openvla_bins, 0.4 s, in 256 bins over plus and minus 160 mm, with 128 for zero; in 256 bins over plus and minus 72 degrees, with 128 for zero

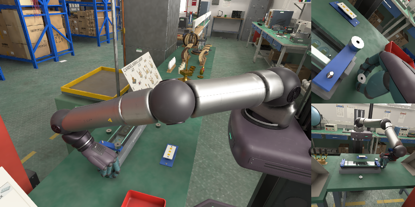R -169 243 655, -5 87 49, 98 14 -16, 17, tips 15 30 124, 24 62 126, 6 63 125, -10 43 56, -22 42 51. Base. Camera 1376, 4 -87 -49

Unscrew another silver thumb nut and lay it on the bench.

128 127 127 128 128 128 70 127 113 131 129 138 130 128 136 130 128 128 128 128 128 128 128 128 128
